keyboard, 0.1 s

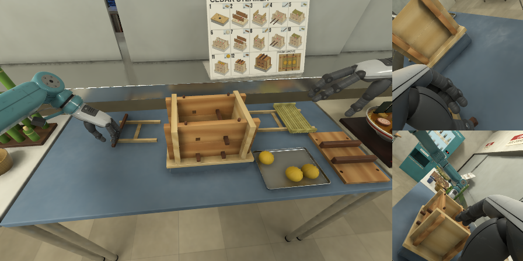R 339 241 340, -40 91 4, -91 -41 9, 96, tips 15 -12 123, 24 101 126, 7 106 126. L -312 435 399, 0 100 0, -100 0 -3, 20, tips 15 -29 125, 23 -65 126, 6 -64 125. Base. Head -5 45. Camera 498, 0 70 71, 100 0 0

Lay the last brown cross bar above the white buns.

L> x1 B 1 0 0.0
